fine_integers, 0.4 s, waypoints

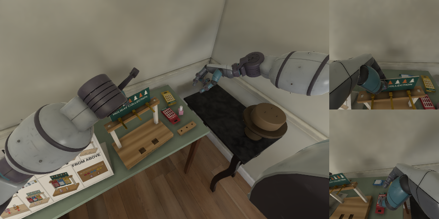R 600 -408 1021, -10 75 -65, 99 13 0, 19, tips 21 31 153, 22 85 155, 9 54 93. L 582 -37 1075, 21 -38 -90, -87 -49 0, 0, tips 22 -51 153, 25 -69 154, 9 -56 79. Base. Camera 140 -30 1510, 60 -25 -76, -38 -92 0
59984,-40844,102147,-15744,-17991,-7245,1856,2133,3081,15321,2247,8530,15469,884,5424,9311,58198,-3662,107512,24622,-14457,5679,0,2154,-5071,15267,2456,-6879,15430,865,-5626,7850,0,0,0

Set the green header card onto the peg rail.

59952,-40829,102188,-15743,-17992,-7245,1891,2117,3086,15324,2214,8502,15464,800,5380,9307,58027,-3590,106918,24602,-14466,5804,0,2219,-5619,15103,2507,-6422,15277,864,-5578,7885,-3,0,-2
